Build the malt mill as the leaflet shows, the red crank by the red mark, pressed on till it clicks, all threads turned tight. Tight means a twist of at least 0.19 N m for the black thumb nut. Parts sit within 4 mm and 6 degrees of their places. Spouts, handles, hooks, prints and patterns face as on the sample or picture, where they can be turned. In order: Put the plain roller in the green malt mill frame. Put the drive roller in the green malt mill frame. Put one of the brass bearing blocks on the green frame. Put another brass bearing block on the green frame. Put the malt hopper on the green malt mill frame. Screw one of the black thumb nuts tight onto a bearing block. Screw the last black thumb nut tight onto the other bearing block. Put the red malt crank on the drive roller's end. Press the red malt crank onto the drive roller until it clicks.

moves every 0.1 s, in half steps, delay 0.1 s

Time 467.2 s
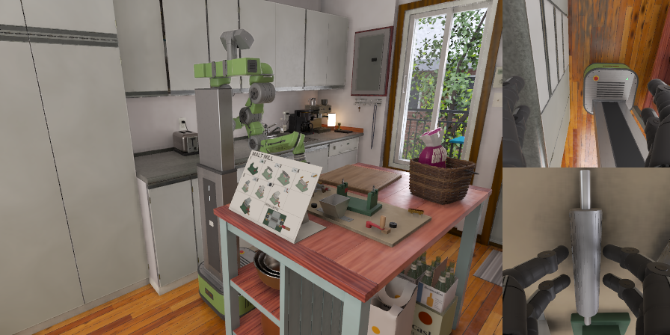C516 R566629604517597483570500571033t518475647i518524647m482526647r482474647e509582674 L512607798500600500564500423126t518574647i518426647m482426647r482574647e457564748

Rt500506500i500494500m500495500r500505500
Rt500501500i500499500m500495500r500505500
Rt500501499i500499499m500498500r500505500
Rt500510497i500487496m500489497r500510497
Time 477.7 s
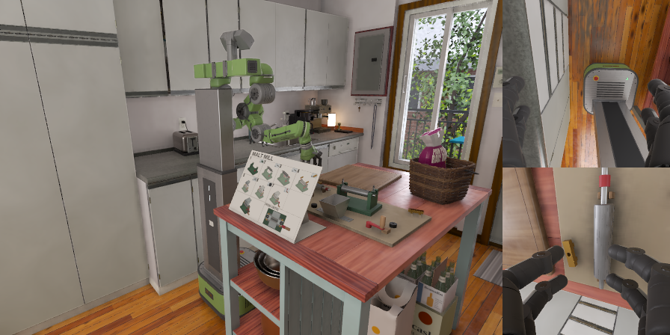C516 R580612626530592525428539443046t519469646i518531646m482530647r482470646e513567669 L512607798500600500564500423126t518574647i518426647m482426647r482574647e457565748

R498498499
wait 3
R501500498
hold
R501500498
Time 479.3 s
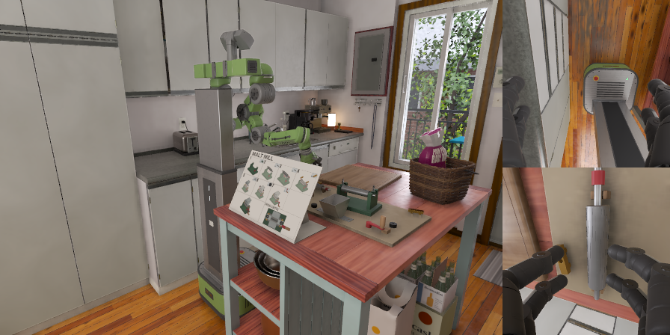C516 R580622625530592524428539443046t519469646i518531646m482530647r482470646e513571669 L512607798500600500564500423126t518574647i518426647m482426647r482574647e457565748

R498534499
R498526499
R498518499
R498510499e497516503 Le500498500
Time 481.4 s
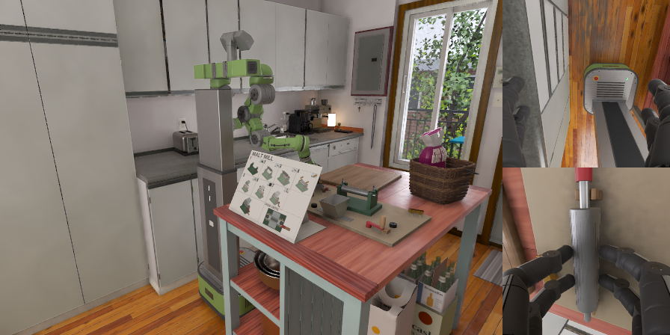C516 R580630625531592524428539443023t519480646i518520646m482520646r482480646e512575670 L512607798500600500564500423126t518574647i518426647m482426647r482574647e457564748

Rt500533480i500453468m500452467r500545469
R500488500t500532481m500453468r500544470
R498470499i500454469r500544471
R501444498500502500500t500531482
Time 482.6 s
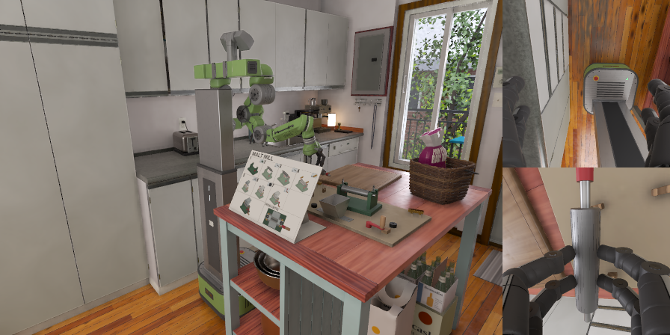C516 R584605619527595516410531470020t519482645i518518646m482518646r482482645e518568663 L512607798500600500564500423126t518574647i518426647m482426647r482574647e457564748

R526490463503560521500
R525492461501562521500
R525492461501562519500
R524492463500564516500
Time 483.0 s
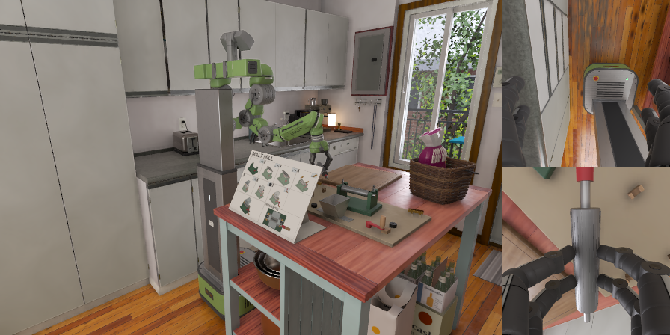C516 R590604611517598508402516513020t519482645i518518646m482518646r482482645e527567655 L513607798500600500564500423126t518574647i518426647m482426647r482574647e457564748

R526490463498564516500
R524490463495564513500
R524490463491564510500
R522492462489564510500
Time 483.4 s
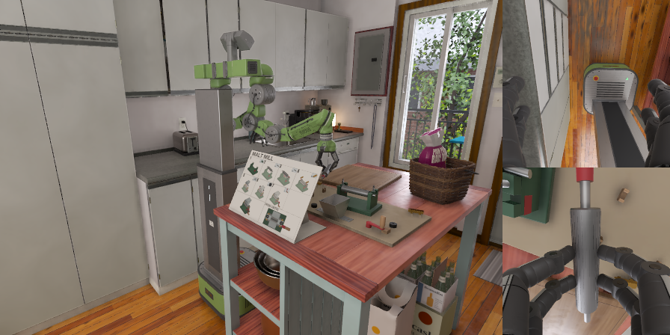C516 R595603604509600502414507551020t519482645i518518646m482518646r482482645e534566650 L513607797500600500564500423126t518574647i518426647m482426647r482574647e457564748

R524492463489564510500
R525490461489564510500
R525490461490566508500
R524490463488564507500
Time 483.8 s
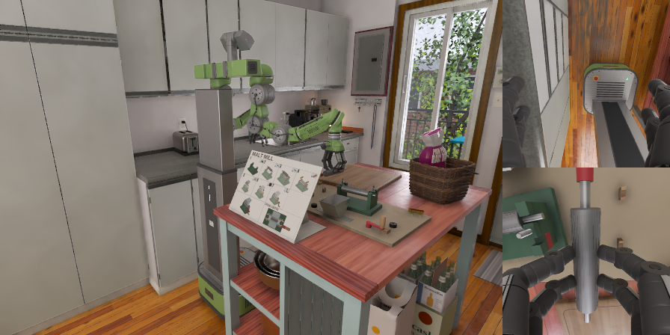C516 R601602594498600492451506587020t519482645i518518646m482518646r482482645e545564643 L513607798500600500564500423126t518574647i518426647m482426647r482574647e457564748

R524492463486564505500
R524492463483564502500
R524490463480562499500
R524490465478562498500
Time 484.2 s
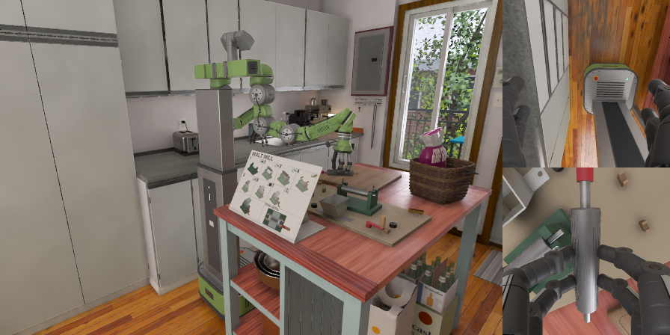C516 R606601586489598484496515599020t519482645i518518646m482518646r482482645e554563638 L513607797500600500564500423126t518574647i518426647m482426647r482574647e457564748

R524490463478562498500
R524492463478562498500
R524492463478560498500
R521492466480556499500
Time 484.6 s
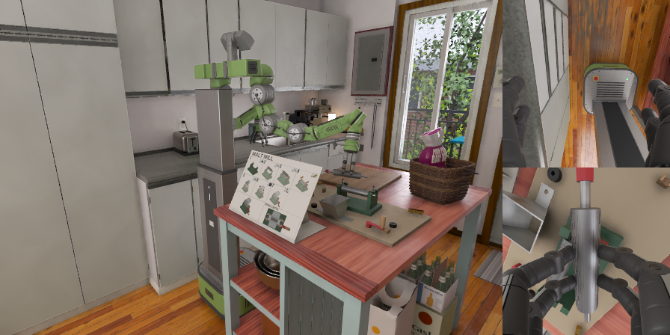C516 R612600578480595476539530587020t519482645i518518646m482518646r482482645e564561634 L513607798500600500564500423126t518574647i518426647m482426647r482574647e457564748

R516492471482548497500
R509492480486534498500
R505492489492520498500
hold
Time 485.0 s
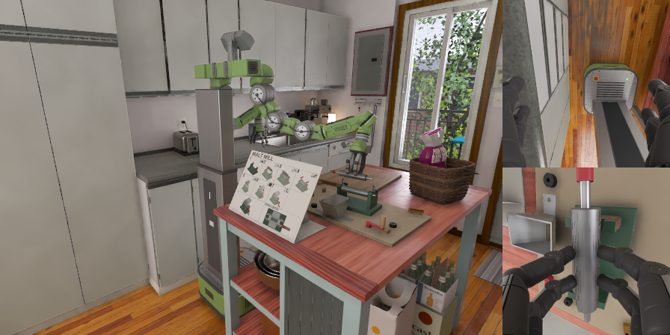C516 R616600572472592473563539567020t519482645i518518646m482518646r482482645e570557631 L513607797500600500564500423126t518574647i518426647m482426647r482574647e457564748

R496496501498502499500
hold
hold
hold
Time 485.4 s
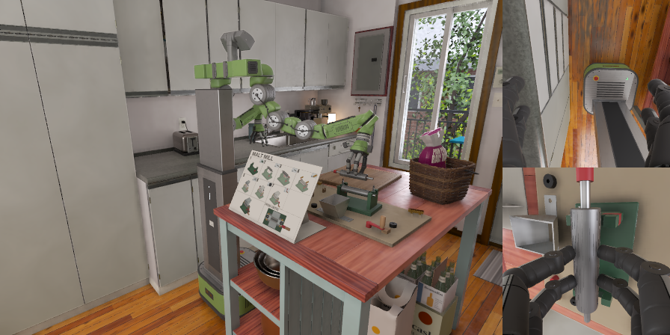C516 R616600572472592472565540565020t519482645i518518646m482518646r482482645e570557631 L513607798500600500564500423126t518574647i518426647m482426647r482574647e457565748

hold
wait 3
R503498495t499531483i500453468
R512502487501500498500
R520508478
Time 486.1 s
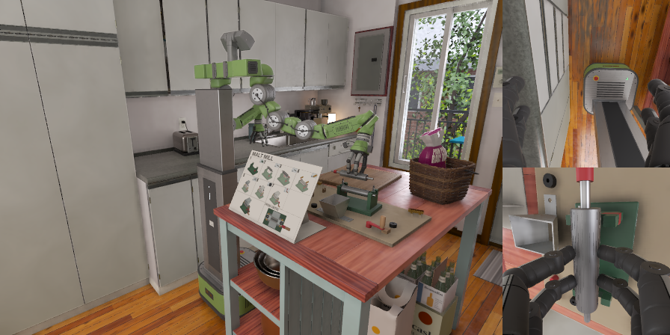C516 R617600571472592472564539565020t518482645i518518646m482518646r482482645e571556629 L513607798500600500564500423126t518574647i518426647m482426647r482574647e457564748

R521514476
R515518483
R504522493
R498524499
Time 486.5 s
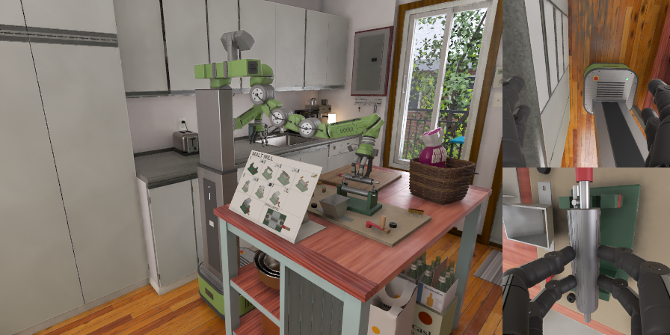C516 R621604567472592473565539566020t518482645i518518646m482518646r482482645e574554627 L513607797500600500564500423126t518574647i518426647m482426647r482574647e457564748

R496522501
R496522501
R496522501
R498520501
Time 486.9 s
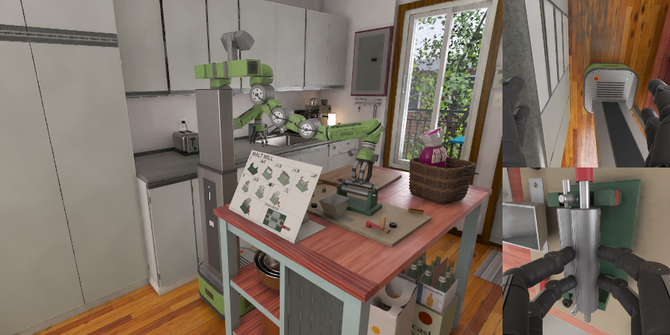C516 R621609566472592472565539565020t518482645i518518646m482518646r482482645e574556627 L513607798500600500564500423126t518574647i518426647m482426647r482574647e457565748

R498516501
R498512501
R496506501
hold
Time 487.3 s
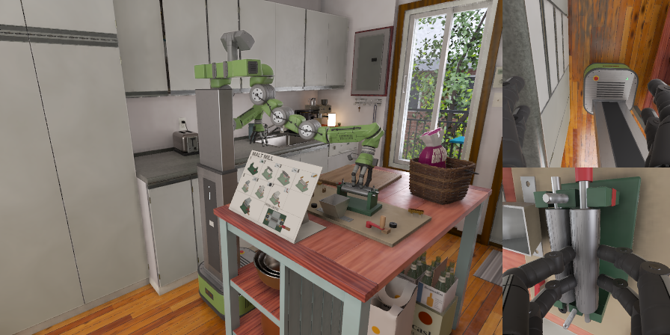C516 R621614566472592472565539566020t518482645i518518646m482518646r482482645e574557627 L513607797500600500564500423126t518574647i518426647m482426647r482574647e457565748

hold
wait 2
R496496501t500524488i500462478m500462479r500535481
Rt500509497i500486495m500486495r500513495
Rt500499500i500500501m500500501r500500501
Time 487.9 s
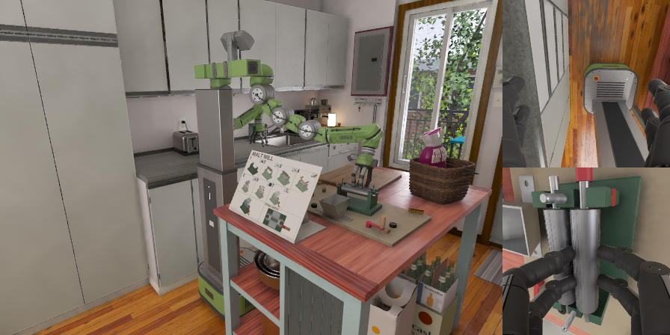C516 R621615566473592472565539566021t518482645i518519646m482519646r482482645e573557627 L513607798500600500564500423126t518574647i518426647m482426647r482574647e457565748

Rt500499500i500501500m500501500r500499500
R496490501t500498500i500501499m500500499r500498500
R496484501t500498500i500501499m500501499r500498500
R496474501t500495500i500505499m500505499r500495500
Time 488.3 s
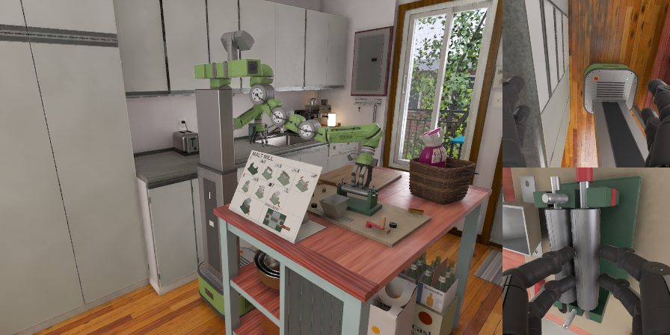C516 R621613566473592472565539565024t518480645i518521646m482521646r482480646e574557627 L513607798500600500564500423126t518574647i518426647m482426647r482574647e457564748

R496466501i500505500m500505500r500495500
R498456501t500496501r500495501
R498448501t500497501i500502501m500502501
R498440501
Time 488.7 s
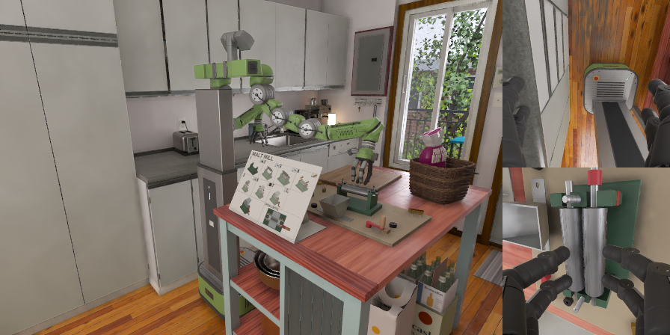C516 R621605566473592472565539566035t518475646i518526646m482526646r482474646e574554627 L513607798500600500564500423126t518574647i518426647m482426647r482574647e457564748

R496440501m500501500r500499500
R496444501
R496452501
R496466499
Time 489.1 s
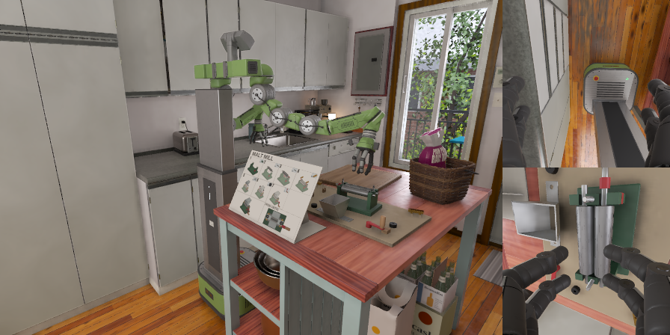C516 R621593567473592472565539566037t518474646i518526647m482526646r482474646e575550626 L513607798500600500564500423126t518574647i518426647m482426647r482574647e457564748

R496478499
R496488501
R498494501
hold
